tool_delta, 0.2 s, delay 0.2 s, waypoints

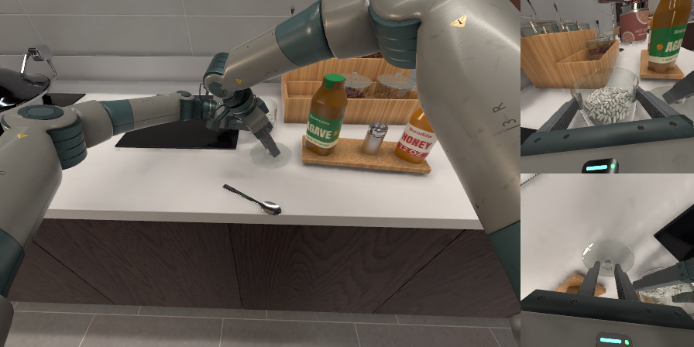R 33 407 540, 42 88 22, -47 0 88, 35. L 10 395 692, 94 28 22, 23 0 -97, 123. Camera 432, 0 69 73, 100 0 0

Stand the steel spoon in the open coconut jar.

R498499495500500499515 L500500495499500500505
